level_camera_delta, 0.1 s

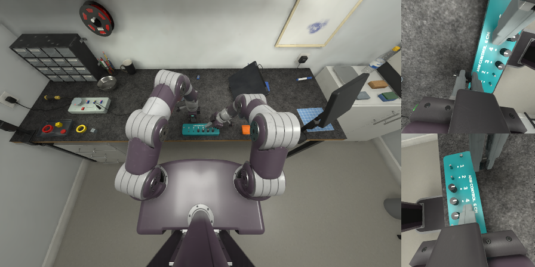R 48 802 442, -59 81 0, -1 -1 100, 0. L -48 774 487, 0 100 0, 1 0 -100, 16. Base. Head 0 64. Camera 852, 0 90 44, 100 0 0

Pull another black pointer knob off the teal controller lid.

R500508500500500499500 L500524528501500500484 B500500500
